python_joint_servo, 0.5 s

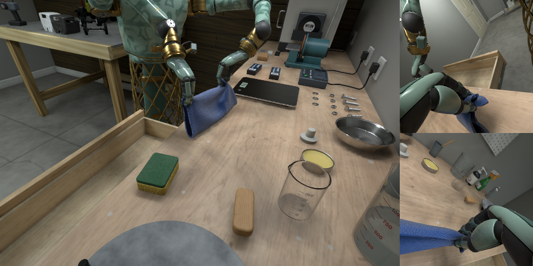R joints 116 -4 39 81 -108 -37 100, 515 2 984, 12 1 -99, 99 7 12, 2, tips 13 31 106, 19 45 106, 6 45 106. L joints 110 58 51 93 -34 -49 -77, 388 180 973, -3 -10 -99, -15 98 -9, 3, tips 13 -36 105, 18 -51 106, 4 -52 106. Torso joints 749. Camera 1024 -160 1245, -76 31 -57, 35 94 4
right.servo_j([2.030, -0.075, 0.681, 1.418, -1.893, -0.654, 1.752])
right.gripper.move(0.002)
right.move_thumb(0.013, 0.031, 0.106)
right.move_index(0.019, 0.045, 0.106)
right.move_middle(0.006, 0.045, 0.106)
left.servo_j([1.915, 1.011, 0.882, 1.627, -0.597, -0.862, -1.336])
left.gripper.move(0.003)
left.move_thumb(0.013, -0.036, 0.105)
left.move_index(0.018, -0.051, 0.106)
left.move_middle(0.004, -0.052, 0.106)
torso.move(0.749)

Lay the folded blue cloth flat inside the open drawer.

right.servo_j([2.080, -0.054, 0.694, 1.442, -1.847, -0.657, 1.709])
right.gripper.move(0.000)
right.move_thumb(0.017, 0.066, 0.087)
right.move_index(0.015, 0.021, 0.094)
right.move_middle(0.004, 0.034, 0.100)
left.servo_j([1.962, 1.016, 0.879, 1.648, -0.594, -0.886, -1.291])
left.gripper.move(0.000)
left.move_thumb(0.017, -0.068, 0.086)
left.move_index(0.016, -0.027, 0.095)
left.move_middle(0.004, -0.040, 0.100)
